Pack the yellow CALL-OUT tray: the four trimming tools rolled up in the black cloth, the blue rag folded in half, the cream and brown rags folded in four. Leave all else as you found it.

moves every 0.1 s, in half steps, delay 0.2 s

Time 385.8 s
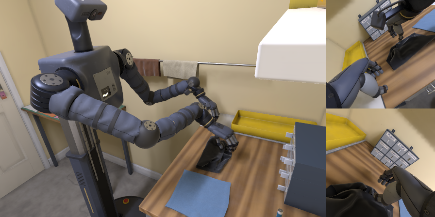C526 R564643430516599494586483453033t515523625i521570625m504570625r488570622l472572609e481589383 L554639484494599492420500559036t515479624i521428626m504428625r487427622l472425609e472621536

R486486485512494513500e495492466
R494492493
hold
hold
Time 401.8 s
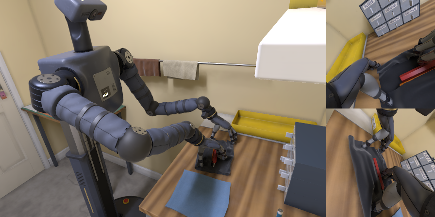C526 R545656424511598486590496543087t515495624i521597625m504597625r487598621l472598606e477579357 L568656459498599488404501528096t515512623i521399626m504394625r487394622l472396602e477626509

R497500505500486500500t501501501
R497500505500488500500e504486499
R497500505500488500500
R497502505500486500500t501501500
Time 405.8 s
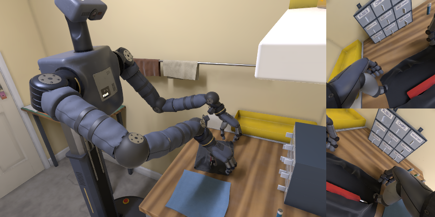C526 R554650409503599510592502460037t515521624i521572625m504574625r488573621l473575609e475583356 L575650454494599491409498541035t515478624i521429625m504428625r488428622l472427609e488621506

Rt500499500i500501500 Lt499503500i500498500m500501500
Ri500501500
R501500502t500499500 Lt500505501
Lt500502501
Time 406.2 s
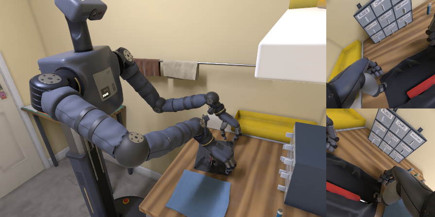C526 R553650409503599510592501461035t515522624i521572625m504572625r488573621l473575609e475582356 L575650454494599491409498541028t515473623i521431625m504430625r488429622l472427609e488621506

hold
R500498500
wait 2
R499510502498500499500 L496508501499500496500t500502500i500498500m500498500r500499500l500498500
R499520502497502495500 L494518502497500495500
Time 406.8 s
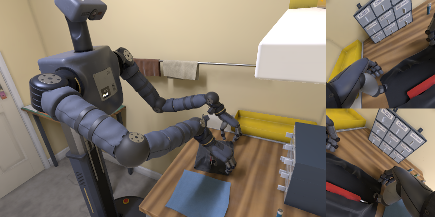C526 R554650409503599510592501461036t515522624i521572625m504572625r488573621l473575609e475582356 L575650454494599491409498541032t515476625i521430625m504430625r488429622l472427609e488621506

R499520502 L494520502l500499500
R500516500 L498516501
R500514500 L499514498
R499512498 L499512498
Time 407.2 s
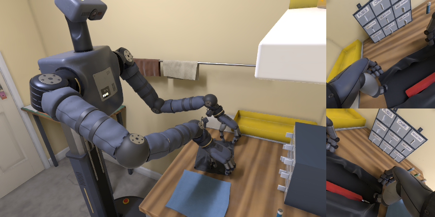C526 R553653410505599509592499460036t515522624i521572625m504572625r488573621l473575609e475584357 L574653455496599490409501541035t515478624i521428625m504428625r488428622l472426609e486622507

L500506500
R500502500r500497500l500497500 Lt500498500i500502500m500502500r500501500l500502500
Rt501507499i500496500m500498500r500494500l500494500 L500500500t501490498i500504500r500504500l500505500
R502502499t500503500i500497500m500497500r500498500l500498500 L502500499t502479495i500509499m500505499r500505500
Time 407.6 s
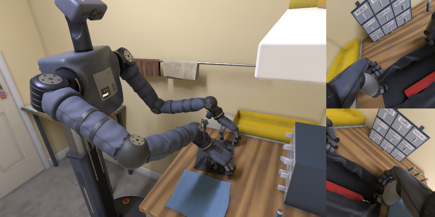C526 R554655409505599509592499460036t515522624i521572625m504572625r488573621l473575609e475586358 L574656454496599490409501541035t515478624i521428625m504428625r488428622l472426609e485622507

Rt501507499i500497500m500498500r500496500l500496500 L503500497t503470489i500514496m500508497r500504500l500504500
R504502499t501515496i500492498m500495499r500496500l500496500 L505500497t503473489i500515495m500509497r500504500l500503500
R504500499t500501500i500498500m500499500 Lt501485494i500510497m500507499r500504500l500504500
R504500499t500507499i500495499m500497500r500497500l500497500 L504500499499498498500t501492497r500504500l500504500
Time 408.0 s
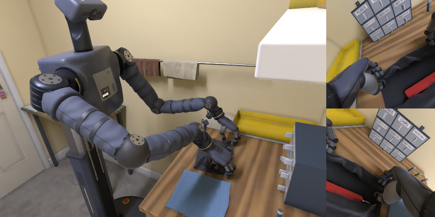C526 R554656409505599509592499460028t515526624i521569625m504570625r488568621l473570610e475586358 L575656454497599490409501541007t517458619i521438624m504433624r488433622l472431609e486622507

Rt501516495i500490498m500494499r500498500l500497500 Lt500494498m500503500r500504500l500504500
R504500499t503529487i499483494m500491497r500497500 L502500499500500500500t500496499i499508498r500504500l500504500
R504500499t503523489i499486495m500491497r500496500l500497500 L503500497t500498500i499507499m500502500
R503500497t502513494i499490497r500496500l500496500 L505498497t500496499i499508498m500502500r500502500l500502500
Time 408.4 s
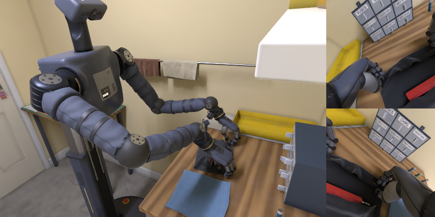C526 R555656409505599509592499460010t516539622i521561624m504565624r488564621l472565610e475586358 L576656454497599490408502540000t517452618i521439624m504439623r488438622l472436609e486622506

R503498497501500502500i500489496m500496500r500497500 L503498497501500502500t500494499i500509498m500503500r500502500l500502500
R503498497501500504500t503510495i500487495m500497500r500497500l500497500 L504498499503500503500t501491497i500510497m500504499r500502500
R504498499503500503500t503510495m500497500r500497500l500497500 L504500499503500505500t501487494i499513495m500505498r500502500l501502500
R506500498503500503500t503511495i499486495m500496499r500497500l500497500 L503500497t501484492i499515494m501507498r500502500l501503500
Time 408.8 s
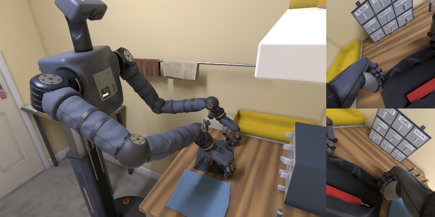C526 R556656409505599509592499460000t515552617i521557624m504557622r488559621l472561610e475586359 L577656454497599490408501540000t517452619i521439625m504440624r488441622l472439609e487622506

R505500497t503512494r500497500l500497500 L503498497501502502500t502483491i499516494
R504500499501500502500t499486507i499500502m500501503r500501500l500500499 L504500499t502482491i500517494m501507498r500502500
R503498497t500489506i499502501m500504503r500499500l500499500 L504500499t502481490i499518493m500507497
Rt501500501i499496498m500500501r500498500l500498500 Li499519493r500502500l500501500
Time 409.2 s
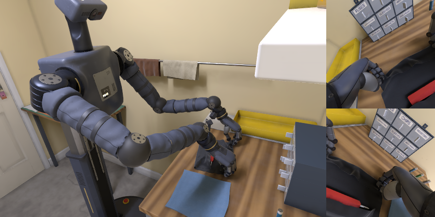C526 R557656408502599511592502460000t516552617i522556624m504555622r488556621l472557610e476585359 L577655453494599491409498541000t517451620i521439625m504442624r488443622l473442609e489620504

R503500497t500499502i500495500m500496501r500495500l500495500 L503500497t502480489i498520492m500508497l500502500
Ri500498501m500496501r500495500l500494500 Lt502480489
R502500499i500497501m500496501r500495500l500495500 L502500499r500501500
Rt500503501i500494500m500495500r500495500l500496500
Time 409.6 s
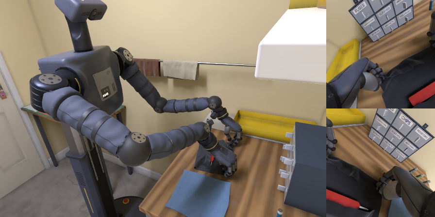C526 R557655408502599511592503460000t515544622i521555625m504555625r488553622l472555609e476585359 L578656453494599492409498541000t517451620i521439625m504444624r488445622l473443609e490620504

Rt500504500i500494499m500495500
Rt500505500i500493499
Rt501511495i499493497m500497498
Rt503525489i498486494m501493496
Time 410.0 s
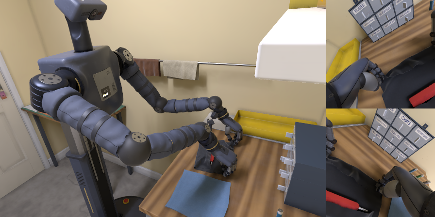C526 R558655408502599511592503460000t515542625i521552626m504549626r488547622l472549609e476585360 L578656453494599492409498541000t517451620i519439625m504444624r488446622l473444609e490620504

Rt505539481i497479490m501489494
Rt506539481i497479490
hold
Rm498489494
